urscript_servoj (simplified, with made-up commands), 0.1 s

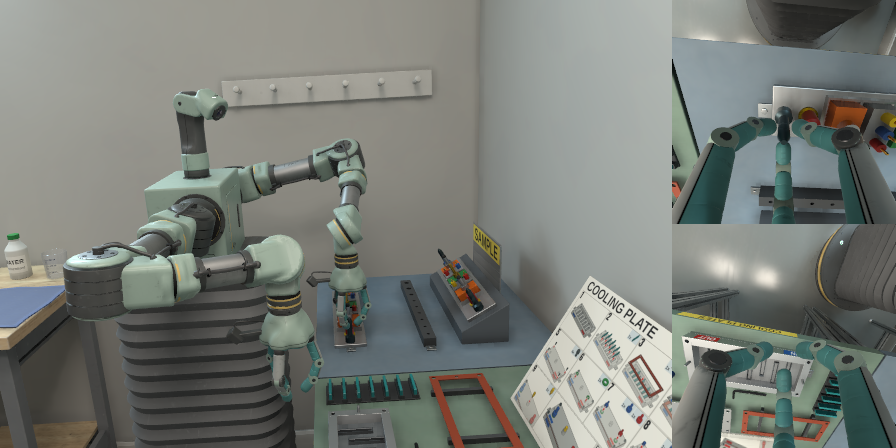R joints 72 101 -75 133 -122 103 108, 259 -463 985, 0 0 -100, 31 95 0, 30, tips 0 -22 147, 20 12 147, -20 12 147. L joints 105 -1 -120 108 -102 67 -152, 380 -52 918, 0 0 -100, -56 83 0, 21, tips 0 18 147, 16 -9 147, -15 -10 147. Torso joints 399. Base. Camera 347 -1332 1502, 1 97 -25, 100 -2 -6
right: servoj([1.2630, 1.7623, -1.3145, 2.3126, -2.1298, 1.8036, 1.8804])
right: rq_move(202)
right: set_thumb([0.000, -0.022, 0.147])
right: set_index([0.020, 0.012, 0.147])
right: set_middle([-0.020, 0.012, 0.147])
left: servoj([1.8324, -0.0089, -2.0942, 1.8797, -1.7779, 1.1734, -2.6492])
left: rq_move(218)
left: set_thumb([0.000, 0.018, 0.147])
left: set_index([0.016, -0.009, 0.147])
left: set_middle([-0.015, -0.010, 0.147])
set_torso([0.399])
set_base([0.000, 0.000, 0.0000])

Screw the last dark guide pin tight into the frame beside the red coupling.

right: set_middle([-0.019, 0.012, 0.147])
left: servoj([1.8054, 0.0062, -2.0602, 1.8764, -1.8122, 1.2249, -2.1094])
left: rq_move(217)
left: set_thumb([0.000, 0.018, 0.146])
left: set_index([0.017, -0.008, 0.147])
left: set_middle([-0.016, -0.010, 0.147])
set_base([0.000, 0.000, -0.0002])
